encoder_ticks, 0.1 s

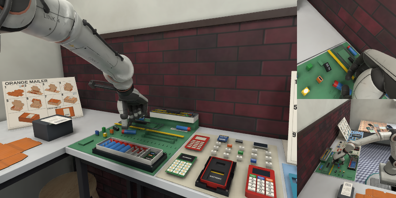R joints -16 17 95 -7 36 -12, 697 217 28, 0 1 -100, 95 30 0, 5, tips 25 47 154, 26 84 156, 9 61 103, -14 57 92, -31 56 83. Torso joints 291. Base. Camera 97 -271 309, 83 53 -20, 53 -85 -3
1861,2245,3124,1971,2458,1913,5,25,47,154,26,84,156,9,61,103,-14,57,92,-31,56,83,291,0,0,2048

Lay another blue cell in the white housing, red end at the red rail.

1859,2244,3127,1962,2452,1921,6,24,47,155,25,86,157,9,62,106,-14,57,94,-30,56,85,291,0,0,2048
